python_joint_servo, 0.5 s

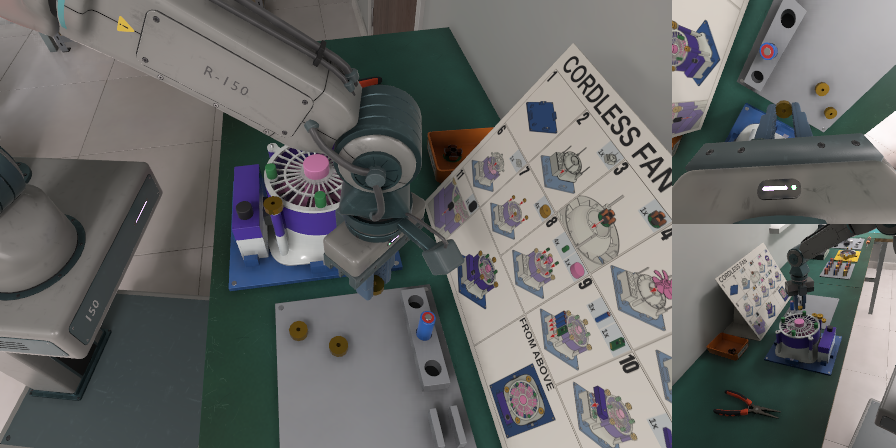R joints 13 32 10 92 -7 56 39, 600 -55 74, 0 -1 -100, -63 -78 0, 22. Torso joints 365. Camera 605 -335 542, -10 61 -78, 99 10 -5
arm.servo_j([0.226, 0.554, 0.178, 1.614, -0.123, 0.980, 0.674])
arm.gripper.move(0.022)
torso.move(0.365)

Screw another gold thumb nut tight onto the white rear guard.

arm.servo_j([0.334, 0.487, 0.473, 1.565, -0.245, 1.153, -0.205])
arm.gripper.move(0.000)
